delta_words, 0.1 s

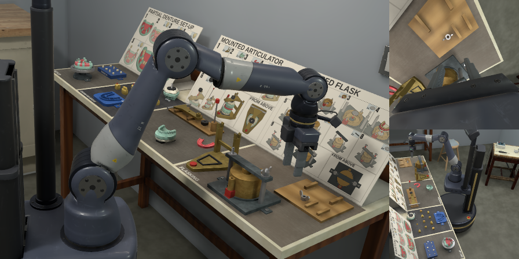R 315 574 1115, -1 100 -1, 28 -1 -96, 50. Base. Camera 690, 4 41 91, 99 -10 0

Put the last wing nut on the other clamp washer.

R right 36 down 29 away 12 ccw 6 B500500500
